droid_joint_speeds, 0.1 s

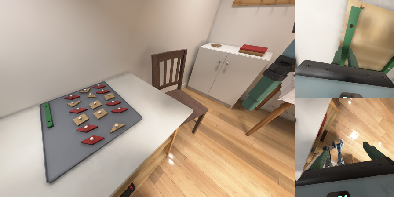R joints 152 58 -77 117 -58 114 -113, 385 -276 276, 0 0 -100, 0 -100 0, 110. L joints 128 100 -92 95 -90 92 43, 362 641 49, 1 0 -100, -74 68 -1, 19. Torso joints 294. Base. Head 0 41. Camera 232 1 422, 75 1 -66, 1 -100 0

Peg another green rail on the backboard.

[0.00, 0.00, 0.00, 0.00, 0.00, 0.00, 0.00, 0.00, -0.02, -0.04, -0.01, 0.02, 0.00, -0.03, 0.06, 1.00, 0.000, 0.000, 0.000, 0.00, 0.00, 0.00]
